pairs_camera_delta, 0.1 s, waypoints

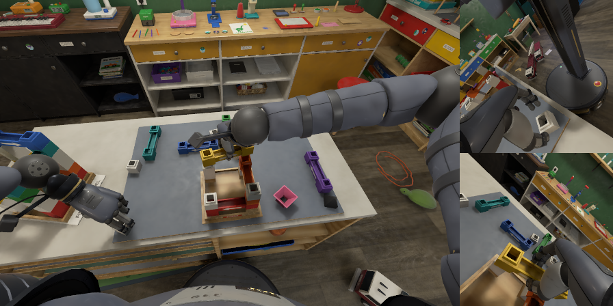R -10 -6 561, -1 61 79, -30 -76 58, 22, tips 15 26 124, 24 63 126, 7 63 125, -10 43 56, -22 41 51. L -317 195 528, 0 60 80, -95 -26 20, 51, tips 15 -14 125, 24 -80 125, 6 -80 126, -10 -41 66, -22 -39 59. Base. Head 4 53. Camera 608, 0 -60 -80

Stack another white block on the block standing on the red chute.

R: position x=-1 y=+7 z=+9 rotation rx=+0.0 ry=+6.7 rz=+8.5 grip=-14 thumb thumb_x=+2 thumb_y=+24 thumb_z=-8 index index_x=-2 index_y=-13 index_z=-5 middle middle_x=-1 middle_y=-10 middle_z=-5 ring ring_x=+0 ring_y=-1 ring_z=+0 little little_x=+0 little_y=+0 little_z=+0 | L: position x=+0 y=-1 z=-1 rotation rx=+0.1 ry=+0.0 rz=+0.0 thumb thumb_x=+0 thumb_y=+0 thumb_z=+0 index index_x=+0 index_y=+0 index_z=+0 middle middle_x=+0 middle_y=+0 middle_z=+0 ring ring_x=+0 ring_y=+0 ring_z=+0 little little_x=+1 little_y=+0 little_z=-2 | base forward=+0 left=+0 turn_left=+0.0 | head pan=-0.2 tilt=+0.0
